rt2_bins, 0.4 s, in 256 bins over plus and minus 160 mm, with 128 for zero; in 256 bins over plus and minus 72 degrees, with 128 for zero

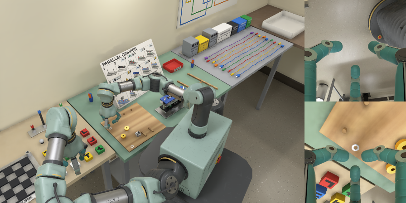R 543 -71 46, 0 0 -100, -100 9 0, 23, tips 0 -20 133, 17 10 132, -17 10 133. L 353 322 298, 0 0 -100, 0 -100 0, 50, tips 0 33 147, 29 -16 147, -29 -17 146. Base. Camera -174 647 1130, 39 -63 -67, -84 -55 3

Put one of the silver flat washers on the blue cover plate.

0 128 128 122 128 128 128 213 128 128 128 128 128 128 128 128 128 128 128 128 128 128 128 164 128 128 128 128 128 128 128 128 128 128 128 128
